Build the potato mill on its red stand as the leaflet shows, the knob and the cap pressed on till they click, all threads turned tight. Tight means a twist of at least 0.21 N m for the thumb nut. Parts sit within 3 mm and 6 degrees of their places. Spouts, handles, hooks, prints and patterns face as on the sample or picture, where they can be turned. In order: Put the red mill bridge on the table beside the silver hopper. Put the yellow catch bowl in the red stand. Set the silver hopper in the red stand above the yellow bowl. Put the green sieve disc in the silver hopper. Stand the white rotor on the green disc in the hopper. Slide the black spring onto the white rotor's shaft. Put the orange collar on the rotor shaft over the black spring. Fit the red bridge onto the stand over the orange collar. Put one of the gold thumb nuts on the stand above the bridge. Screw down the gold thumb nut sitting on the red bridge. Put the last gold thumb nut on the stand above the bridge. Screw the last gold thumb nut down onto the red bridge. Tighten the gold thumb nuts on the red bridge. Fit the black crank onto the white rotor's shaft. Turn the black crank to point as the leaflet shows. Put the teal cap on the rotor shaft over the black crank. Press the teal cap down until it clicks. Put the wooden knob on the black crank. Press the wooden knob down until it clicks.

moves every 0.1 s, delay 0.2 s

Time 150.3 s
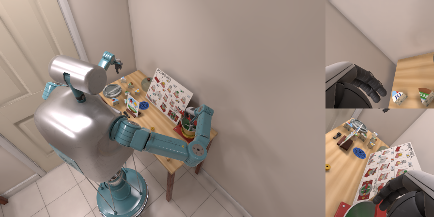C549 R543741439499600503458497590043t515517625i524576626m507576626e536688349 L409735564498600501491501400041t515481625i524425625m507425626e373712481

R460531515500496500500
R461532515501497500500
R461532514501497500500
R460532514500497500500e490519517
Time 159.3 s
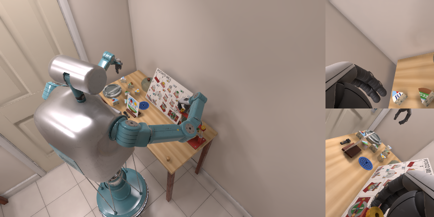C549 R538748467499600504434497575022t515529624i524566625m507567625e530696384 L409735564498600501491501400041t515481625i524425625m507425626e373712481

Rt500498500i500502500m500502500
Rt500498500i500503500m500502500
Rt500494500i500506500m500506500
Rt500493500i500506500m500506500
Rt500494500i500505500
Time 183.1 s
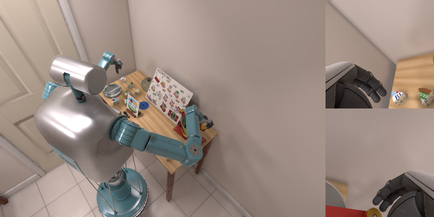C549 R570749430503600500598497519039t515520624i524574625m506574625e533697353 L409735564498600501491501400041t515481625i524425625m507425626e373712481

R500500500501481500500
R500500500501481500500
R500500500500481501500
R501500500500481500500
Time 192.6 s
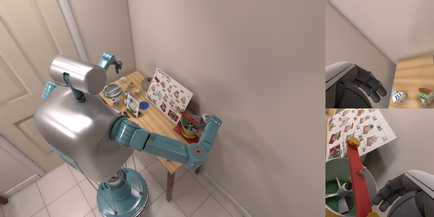C549 R569749432499600503503497600041t515518624i524574625m506574625e536687346 L409735564498600501491501400041t515481625i524425625m507425626e373712480

hold
Rt499503500
Rt499500500i500497500m500497500
R500501498499500499500i500492500m500491500
R501502495t500499500i500488500m500488500
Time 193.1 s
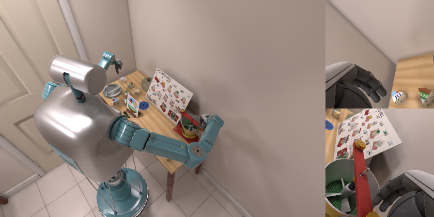C549 R569749432499600503496497600040t515519624i524574625m506574625e536688348 L409735564498600501491501400041t515481625i524425625m507425626e373712480

Rt500501500i500494500m500495500
R501500498t501514498i499497499m500497498
Rt503531492i498491496m500491495
Rt505543483i498483493m499483491
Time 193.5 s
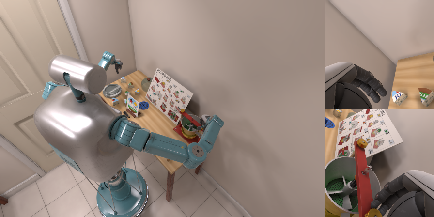C549 R570749430500600503496497600030t515519624i524564625m506564626e536688347 L409735564498600501491501400041t515481625i524425625m507425626e373712481

Rt505540481i498481492m499482491
Rt505540481i497479492m499481491
Ri497478492
R499500501500501500500
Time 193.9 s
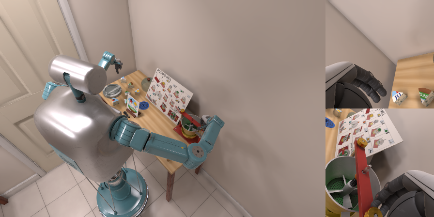C549 R570750430500600502496498600019t515529623i524564624m505562624e536688347 L409735564498600501491501400041t515481625i524425625m507425626e373712481

R499500501500508500500
R499500501500515500500
R500500501500518500500
R500500501500519500500
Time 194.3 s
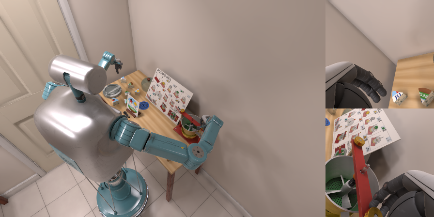C549 R570749430500600502504498600018t514528623i526562625m505562624e536687346 L409735564498600501491501400041t515481625i524425625m507425626e373712480

R500500501500519499500
R500500501501518499500t511539482i494483493m500483492
R501500501501512500500t513537483
Rt515536484i495485494m500483492
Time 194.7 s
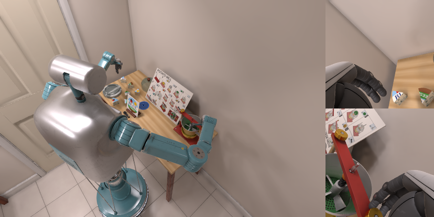C549 R570749430501600502531498595017t508529623i526560624m505562624e536685342 L409735564498600501491501400041t515481625i524425625m507425626e373712481

Rt516535485i497485494m499484492
R501500500
R501500500500502500500t516534485
R501500500499509500500
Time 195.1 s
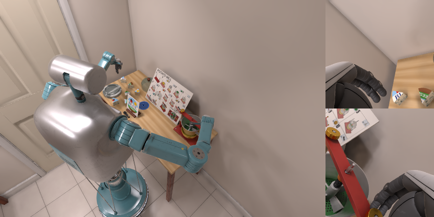C549 R570749430501600503537497593018t508529623i524561624m506563624e535684341 L409735564498600501491501400041t515481625i524425625m507425626e373712480

R501500500499515500500t517534485i497485494
R501500500500513500500
R501500500500509500500t519535485
R500500500500498500500
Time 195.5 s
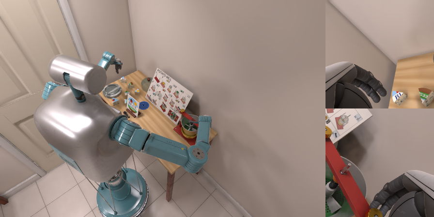C549 R570749430502600502548498587018t508529623i524561624m505563624e535685341 L409735564498600501491501400041t515481625i524425625m507425626e373712481

Rt519534485i496482493m500486494
hold
hold
Ri495481492m501488494
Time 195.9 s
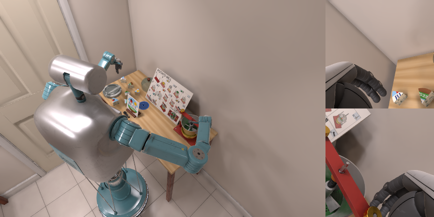C549 R570749430502600502548497588017t510529623i525563625m504560624e535684341 L410735564498600501491501400041t515481625i524425625m507425626e373712481

R500500500500500500500
hold
R499500501t518534484
hold
R500500500500500500500
hold
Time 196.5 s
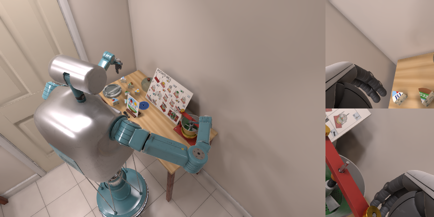C549 R570749429502600502547497588017t512529623i525564625m505560624e535684341 L409735564498600501491501400041t515481625i524425625m507425626e373712481

Ri496478491
hold
Rt514529488i496481493m500491496
Rt507512497i497492498m500497499
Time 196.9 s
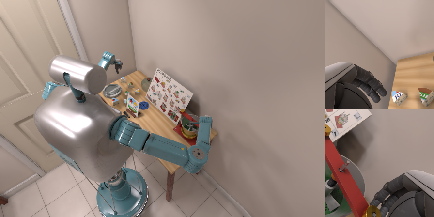C549 R571749429502600502546497589017t513530623i526564625m506559624e535684341 L409735564498600501491501400041t515481625i524425625m507425626e373712481

Rt499500500i499500500m500501500
Rt499499500i499501500m500502500
Rt500498500i499502500m500502500
Rt501498500i499502500m500503500
Rt502496500i499504500m500506501
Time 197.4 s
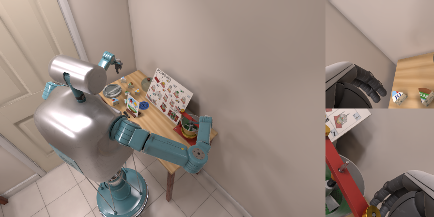C549 R571749429502600502547497588021t511527624i526566626m505561624e535684341 L409735564498600501491501400041t515481625i524425625m507425626e373712481

Rt503490500i499510499m500513500
Rt503490501i499508500m501513501
Rt502495501i499504500m501508501
hold
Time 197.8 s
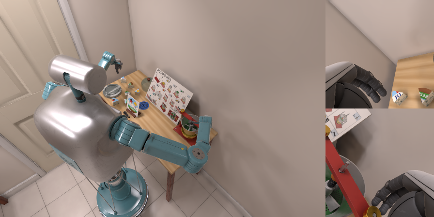C549 R570749430502600502547497588035t514521624i525573625m505570624e535684341 L409735564498600501491501400041t515481625i524425625m507425626e373712481

Rt500502500
hold
Rt500501500
hold
R500499500t500499500i500501500m500501500
R498494501500501500500
R496487504
R491480511500497500500i500501500
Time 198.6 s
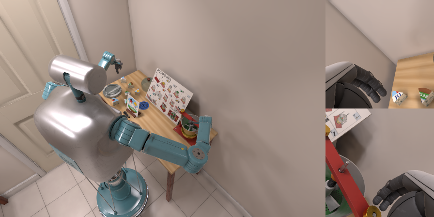C549 R570749429502600502547497588041t515519624i524575625m506575625e535684341 L409735564498600501491501400041t515481625i524425625m507425626e373712480

R484477519500493501500
R476478527500489501500
R470480533500487500500
R468486536500486500500
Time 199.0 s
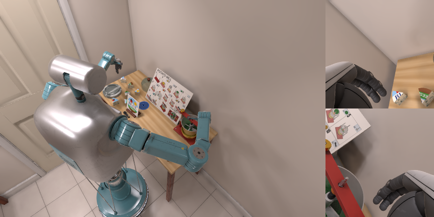C549 R566742434502600502543497590043t515518624i524576625m506576625e536683342 L409735564498600501491501400041t515481625i524425625m507425626e373712480

R467494538500485501500
R467503538500485501500
R468510537501485500500
R471514533501487500500
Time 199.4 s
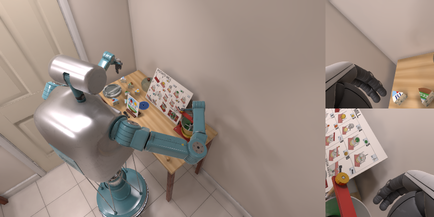C549 R553736449501600502524498597043t515518624i524576625m506576625e536688354 L409735564498600501491501400041t515481625i524425625m507425626e373712481

R476514528500489500500
R483511520500492500500
R488508513500495500500
R494504506
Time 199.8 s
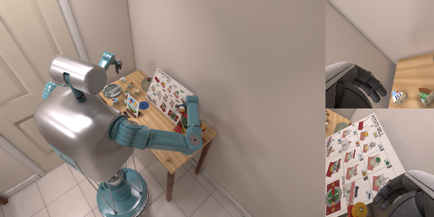C549 R540741464500600502504498600043t515518624i524576625m506576625e534695367 L409735564498600501491501400041t515481625i524425625m507425626e373712481

hold
hold
R501507500
R501513499501499500500
